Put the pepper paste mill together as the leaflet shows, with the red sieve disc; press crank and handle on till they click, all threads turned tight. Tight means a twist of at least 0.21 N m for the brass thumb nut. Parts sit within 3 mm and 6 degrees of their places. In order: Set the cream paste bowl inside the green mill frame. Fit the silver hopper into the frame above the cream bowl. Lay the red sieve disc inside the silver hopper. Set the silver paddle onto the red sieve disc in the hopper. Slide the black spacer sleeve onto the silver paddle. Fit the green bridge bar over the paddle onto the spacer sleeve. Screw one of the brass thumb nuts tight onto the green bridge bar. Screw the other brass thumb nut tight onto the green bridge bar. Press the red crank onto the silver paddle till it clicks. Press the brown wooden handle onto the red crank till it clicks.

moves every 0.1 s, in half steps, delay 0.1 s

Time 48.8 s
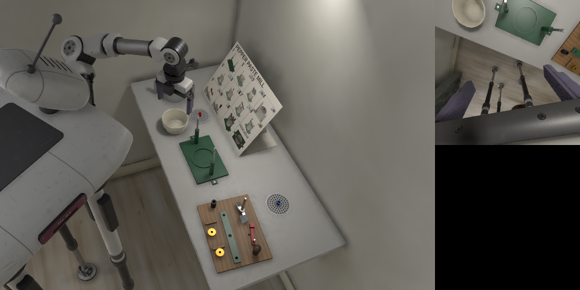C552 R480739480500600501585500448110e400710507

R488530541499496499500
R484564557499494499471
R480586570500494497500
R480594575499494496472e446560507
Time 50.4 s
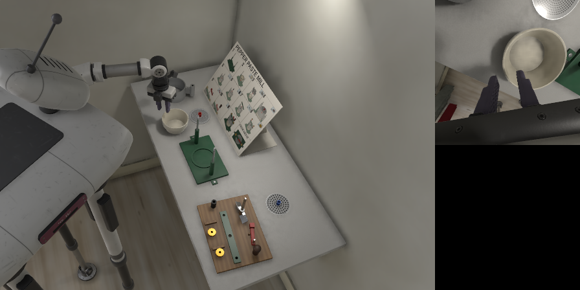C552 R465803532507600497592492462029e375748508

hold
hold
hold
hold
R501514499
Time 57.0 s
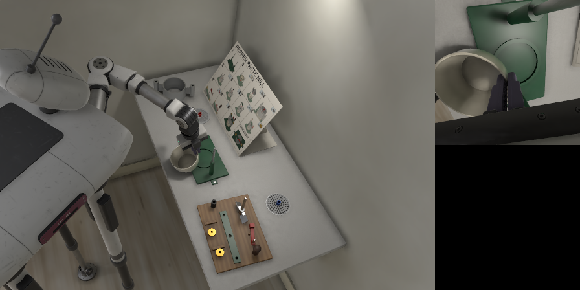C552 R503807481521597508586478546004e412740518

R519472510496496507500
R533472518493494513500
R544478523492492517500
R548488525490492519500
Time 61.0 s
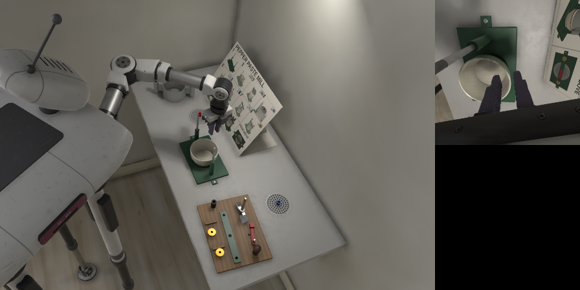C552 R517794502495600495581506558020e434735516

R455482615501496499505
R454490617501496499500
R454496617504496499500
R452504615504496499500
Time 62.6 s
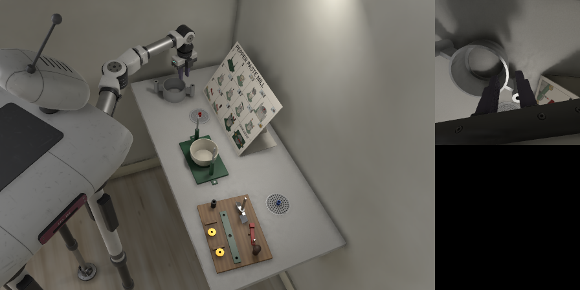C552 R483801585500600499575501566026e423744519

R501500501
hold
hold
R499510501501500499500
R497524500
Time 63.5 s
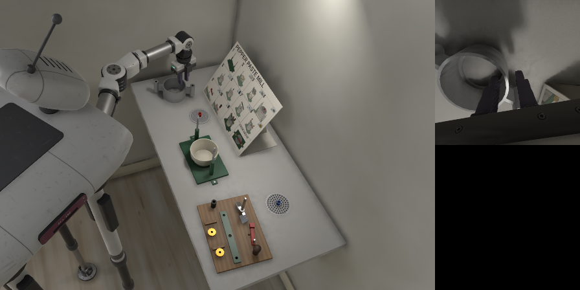C552 R483811586501600500575499566026e422748519

R500516500
R501508499
R500504500
hold
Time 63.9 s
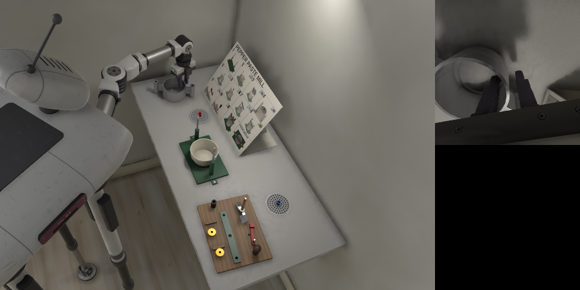C552 R483814586501600501575499566026e422750519

hold
R500500500500500500474
hold
hold
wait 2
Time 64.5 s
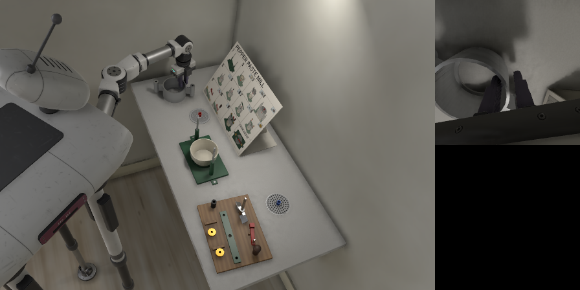C552 R483814586501600501575499566014e422751519

hold
hold
hold
R501484496500502500500
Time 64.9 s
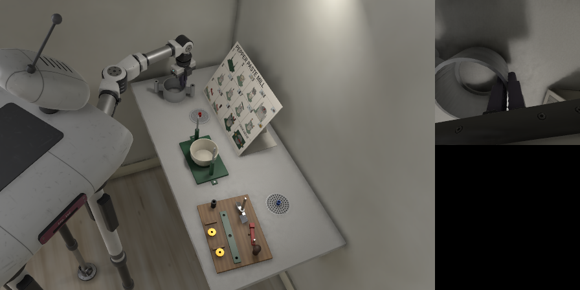C552 R483814586501600500575499566005e422751519

R504466490500504500500
R511442469500510500500
R520424445500518500500
R528414425499526501500
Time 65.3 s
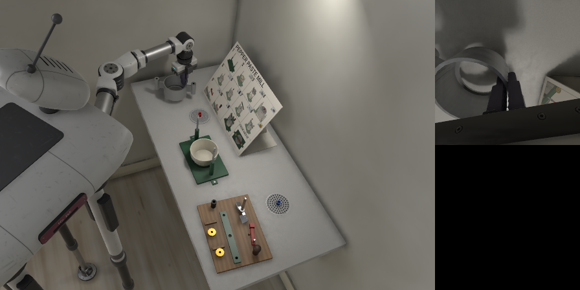C552 R485806581501600501579499562005e420747519

R533414412499530501500
R534416408499532501500
R535416406499532501500
R537418405499532501500
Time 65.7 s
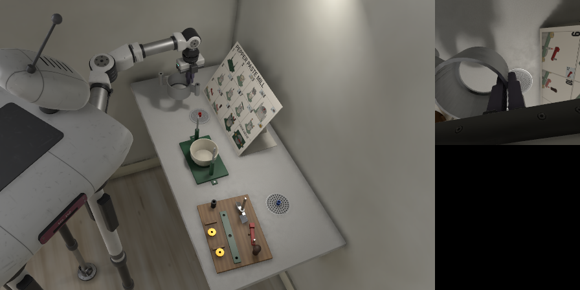C552 R492788562501600501590499543005e414737518

R538422400499532501500
R539430396499532501500
R541436395499534501500
R542446390499534501500
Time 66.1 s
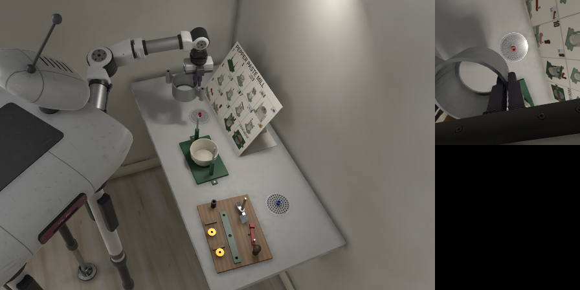C552 R500772541501600501598499520005e415728516

R543456386499532501500
R545468382499532501500
R545478382500532500500
R546488380500532500500
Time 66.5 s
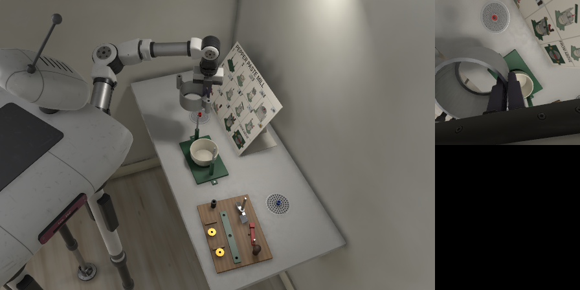C552 R510764516500600501600500495005e421722514

R545494382499532501500
R543500386499530501500
R539504396499528501500
R527514426500522500500
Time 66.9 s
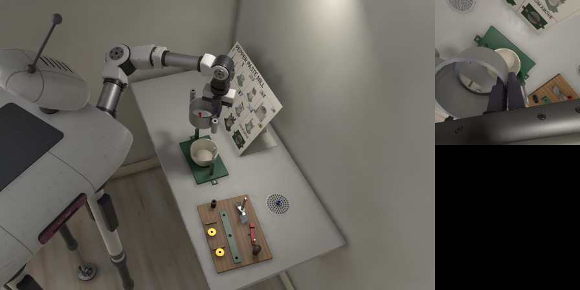C552 R520763491500600500596500472005e433720513

R515522456500516500500
R508518480
R503510491499504501500
R500504497
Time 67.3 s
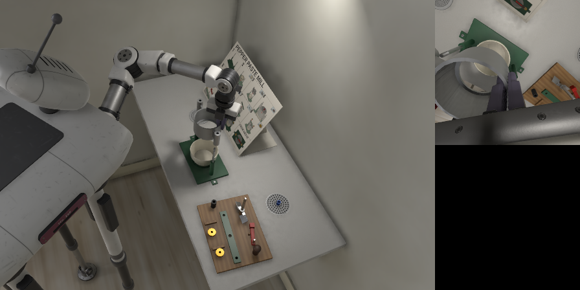C552 R523767482501600500593500463005e440722512

hold
R500498500501500501500
hold
R499500499
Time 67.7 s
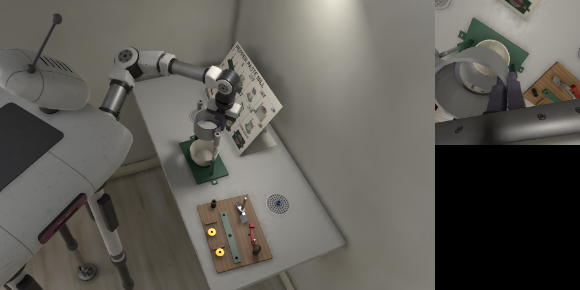C552 R523768481500600500593500462005e440722512

R494506494501498501500
R493512490
R494510492
R497508497
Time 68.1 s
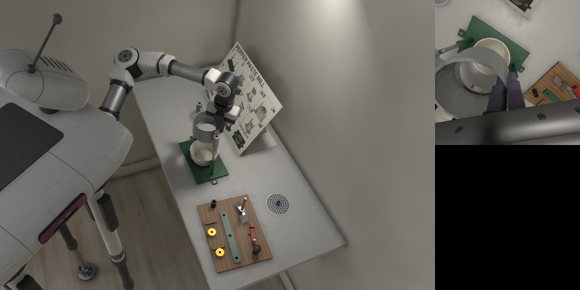C552 R522770480500600500593500463005e440722512

hold
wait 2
R500498500
R500500500499498501500
R500502500
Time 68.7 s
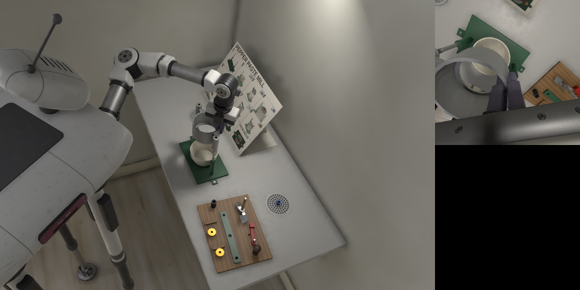C552 R522771480500600500593500463005e440723512

R500506500
R499508499
R499510499
R500506500
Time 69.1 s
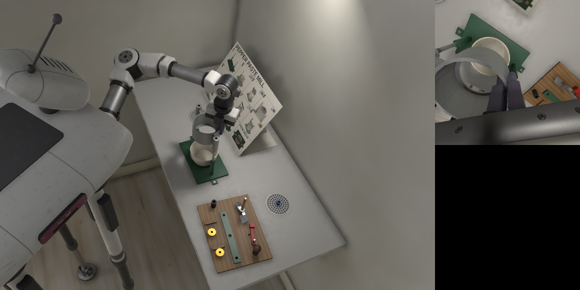C552 R522772480500600499593500464005e440724512

R500502500
hold
hold
R500500500
R499514501
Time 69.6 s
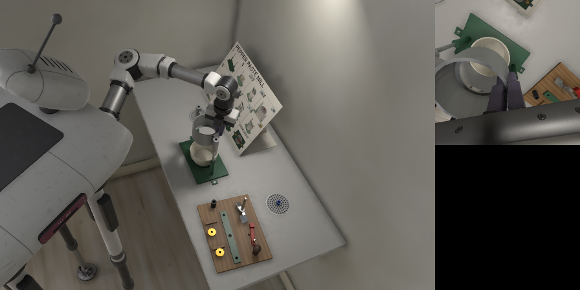C552 R522773480500600500593500464005e440724512

R499530501
R500546500
R500556500
R500560500
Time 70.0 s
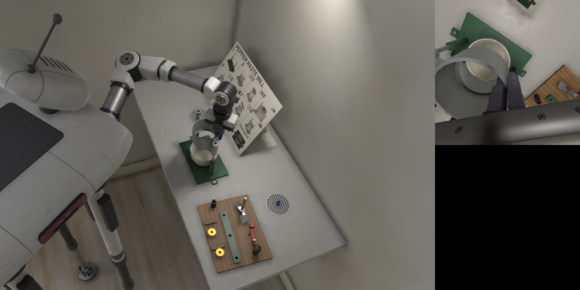C552 R522781480500600500593500464005e440728513

R500556500
R499540501
R499526501
hold
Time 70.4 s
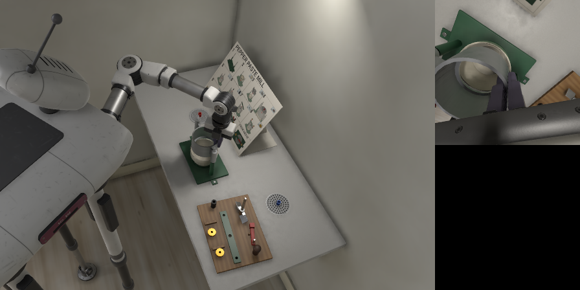C552 R522792480500600499593500464005e440733515

R500502500
hold
hold
R500500500500500500515
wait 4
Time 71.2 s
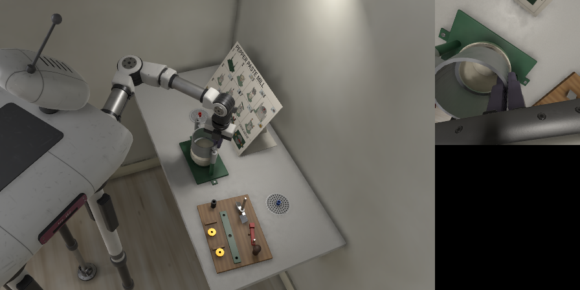C552 R522793480500600500593500463005e440734515

hold
hold
hold
R500484500
R499466501
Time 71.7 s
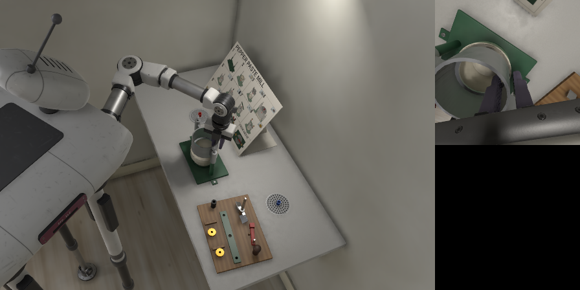C552 R522793480500600500593500463020e440734515

R496440516
R492424534500500500505
R483446570500502500500
R472482604500502500508
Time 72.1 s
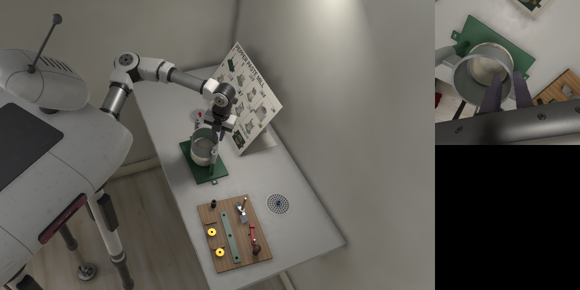C552 R521781484500600500593500464020e438729514

R468512619500502500500
R468532619
R471546614501502501503
R472558609501504501504
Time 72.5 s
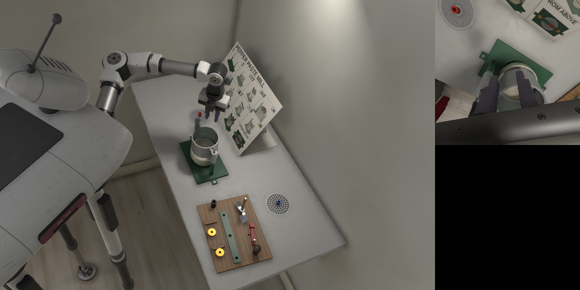C552 R515782507500600499593500462028e426732517

R473568605
R472572601501502499500
R475572592501502499500
R477570584
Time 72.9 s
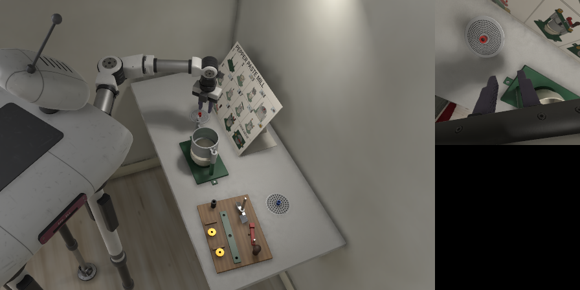C552 R508796531500600500592500460032e420740519

R485558561501502501503
R492542537
R497524517501500499500
R499512507
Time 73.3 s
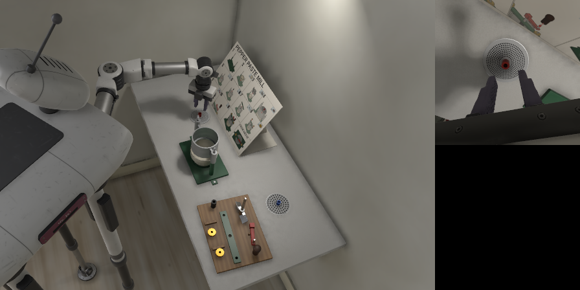C552 R505809544499600500591501459035e420747519

hold
R500500500
hold
hold
R500510500
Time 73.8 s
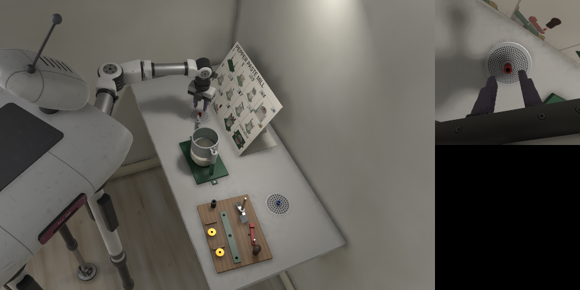C552 R504810545500600500591500459035e419748519

R500522497
R500540497
R501550499
R501544499
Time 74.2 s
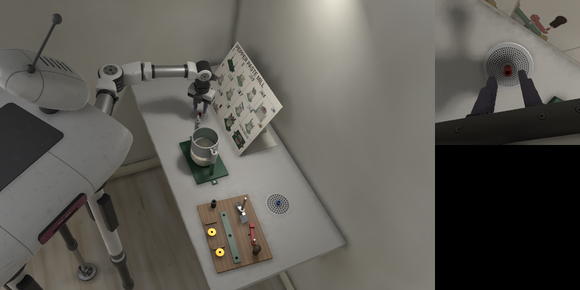C552 R504815545500600500591500459035e419750519

R500530500
R500516500
R500508500
R500504500
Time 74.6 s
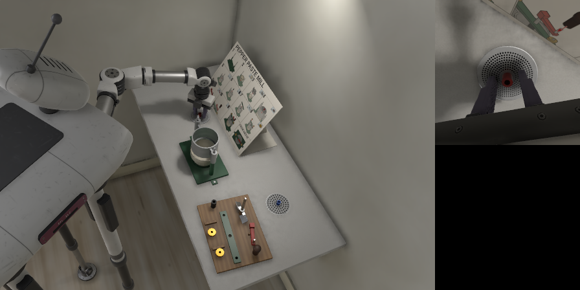C552 R505822545500600500591500459035e419754519

hold
R499500501500500500465
hold
R500500500
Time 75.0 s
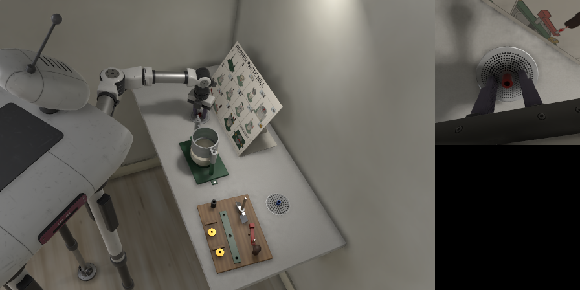C552 R504823545500600500591500459035e419754519

hold
hold
hold
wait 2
R500484500
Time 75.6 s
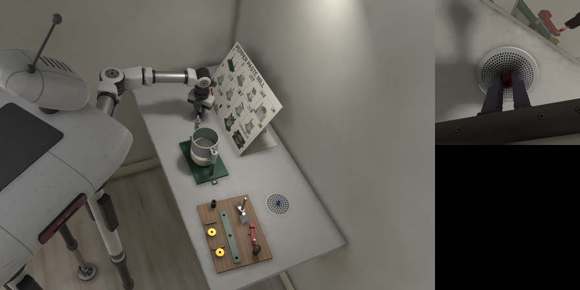C552 R504823545500600500591500459015e419754519

R500464500
R500430497
R501402493
R502386477500502500500
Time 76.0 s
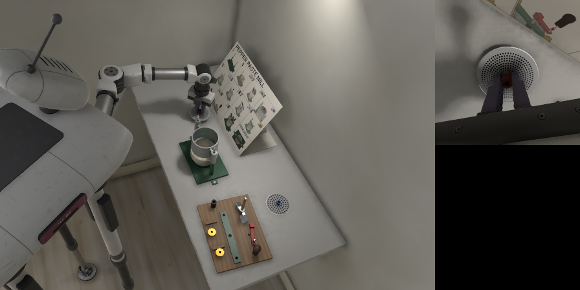C552 R505815545500600500591500459015e419750519

R504384459
R505388441e496448493
R506394431499502501500
R507402421499504501500
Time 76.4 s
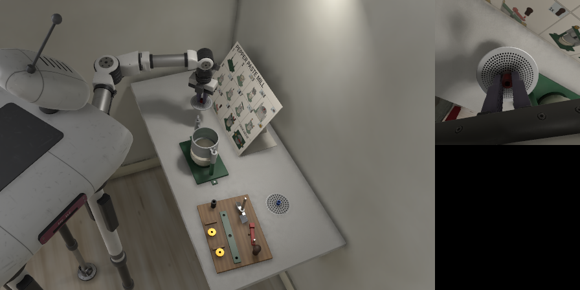C552 R505790536500600501591500458015e418737518

R508408411
R508424399499502499500
R510444390499504499500
R509478381
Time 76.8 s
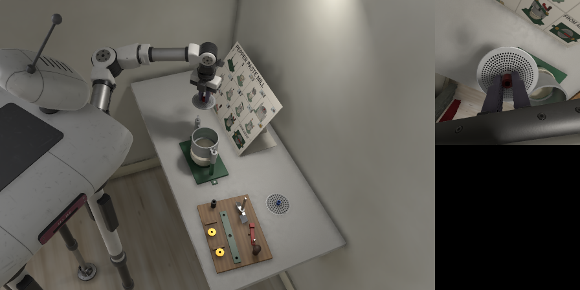C552 R507770517500600500590500457015e419727516

R511508377499502501500
R510536390499502501500
R508556411
R506558445
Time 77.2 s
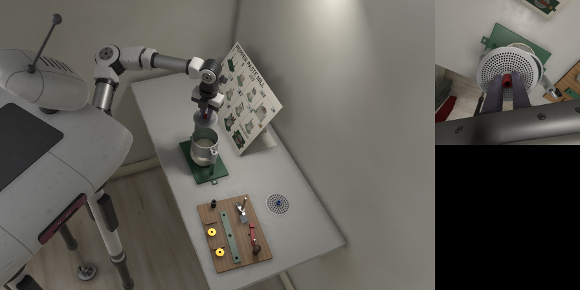C552 R509770492500600501589500455015e424724515

R504550476
R501532493
R500516500
hold
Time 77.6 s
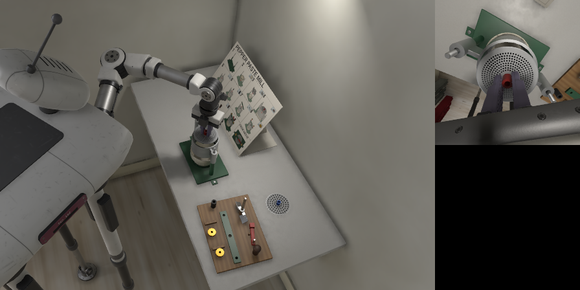C552 R510781484500600500589500455015e427728516

hold
R500500500
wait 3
R499502501
R499506501
R500510500
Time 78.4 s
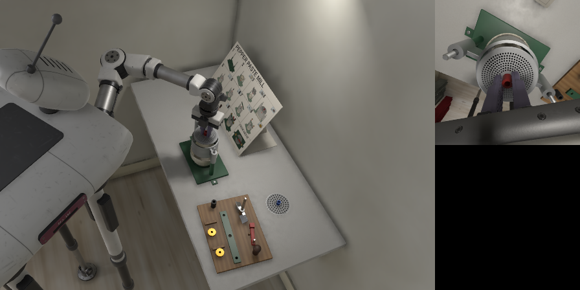C552 R510782484500600500589500455015e426728516

R500512500
R500512500
R500510500
R500510500
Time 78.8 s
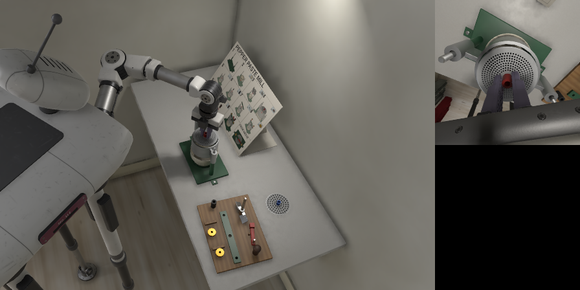C552 R510784484500600500589500455015e426729516

R500512500
R500512500
R500510500
hold
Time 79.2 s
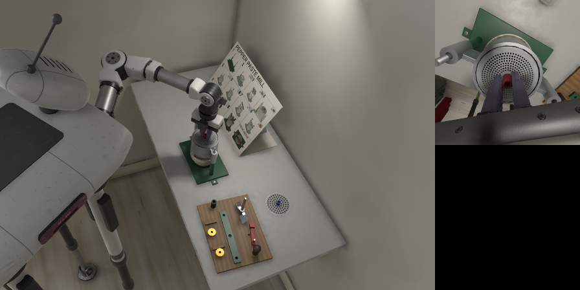C552 R510787484500600500589500454015e427730516

hold
R500502500
R500516500
R500532500
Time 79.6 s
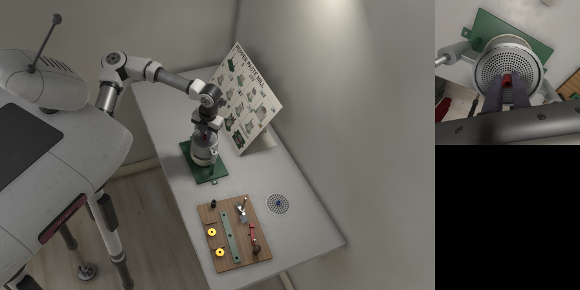C552 R510788484500600500589500454015e427731517

R501546501
R501552501
R500544500
R499528499
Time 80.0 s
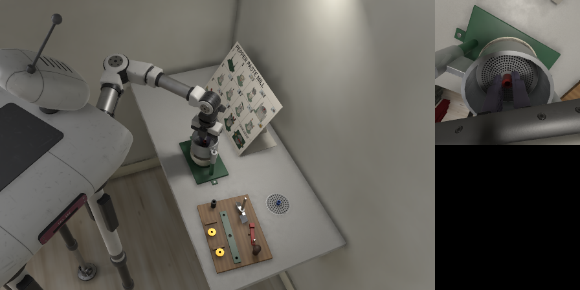C552 R510798484500600499589500455015e427735517

R500512500
hold
hold
R500500500501502501515
hold
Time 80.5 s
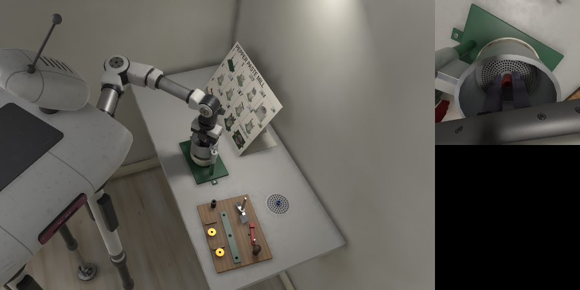C552 R510800484500600500589500454015e427737518

R500500500500500500500
hold
hold
hold
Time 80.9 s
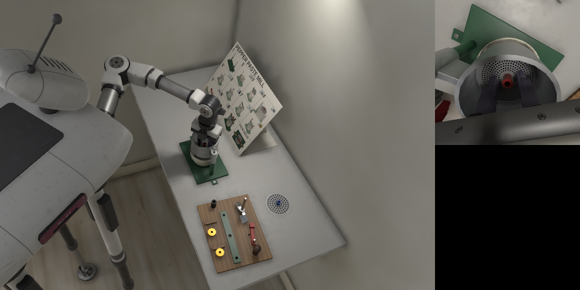C552 R510800484500600500589500454030e427737518

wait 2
R500486500
R500466500
R500436500
R501412496
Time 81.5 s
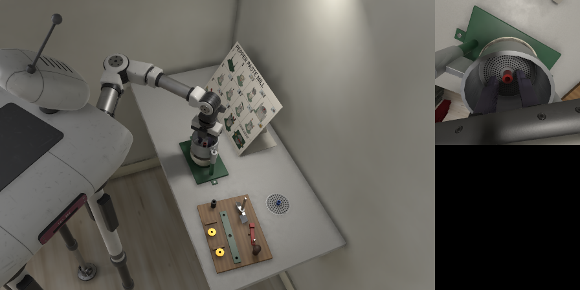C552 R510795484500600500589500454030e427735517

R512400476
R528404451500502500500
R544428423500504500500
R555456406500506500500
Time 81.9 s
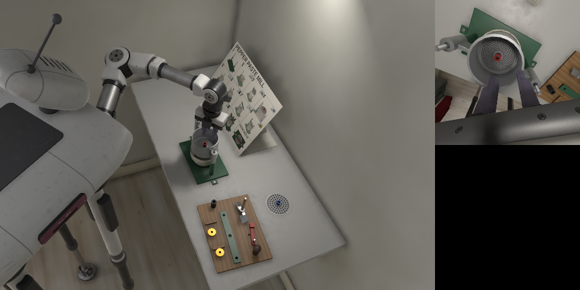C552 R514775477500600500588500453030e431725514

R561480397
R562496393500504500500
R560508392499506499500
R561520394499506499500
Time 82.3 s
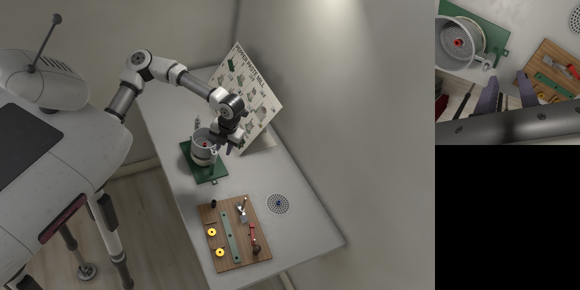C552 R528771455500600501587501450030e452720506

R559532399500504500500
R558542400500504500500
R554546407499504499500
R547546420499504499500
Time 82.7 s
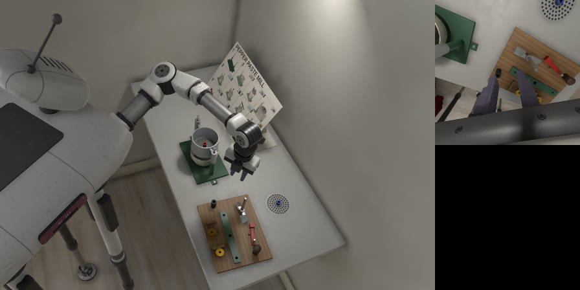C552 R541778433499600500585501447030e473721494

R534540444
R519534466499502499500
R510522484
R503510494
